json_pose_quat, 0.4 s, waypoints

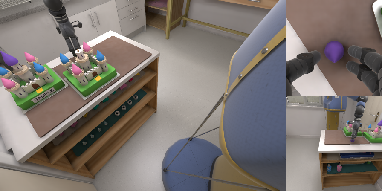R 973 -166 859, 0 0 -100, -70 72 0, 47, tips 0 -36 177, 15 34 179, -15 34 178. Camera 250 279 1305, 32 -52 -79, -89 -45 -6
{"arm": {"position": [0.973, -0.166, 0.859], "rotation": [0.001, 0.377, -0.926, -0.002], "gripper": 0.047, "thumb": [0.000, -0.036, 0.177], "index": [0.015, 0.034, 0.179], "middle": [-0.015, 0.034, 0.178]}}

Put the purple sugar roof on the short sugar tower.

{"arm": {"position": [0.973, -0.166, 0.833], "rotation": [-0.001, 0.377, -0.926, -0.001]}}
